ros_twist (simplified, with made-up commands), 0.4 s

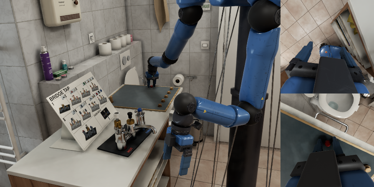R -5 -840 901, -6 -34 -94, -98 19 0, 36. L 464 215 1003, 20 0 -98, 0 -100 0, 94. Base. Camera 875 862 1564, -39 -85 -36, -90 44 -7

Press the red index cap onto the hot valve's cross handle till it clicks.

right_twist: {linear: {x: 0.000, y: 0.000, z: -0.002}, angular: {x: 0.00, y: 0.00, z: 0.00}}
right_gripper: {position: 0.013}
left_twist: {linear: {x: 0.000, y: 0.000, z: 0.000}, angular: {x: 0.00, y: 0.00, z: 0.00}}
left_gripper: {position: 0.094}
cmd_vel: {linear: {x: 0.000, y: 0.000}, angular: {z: 0.000}}
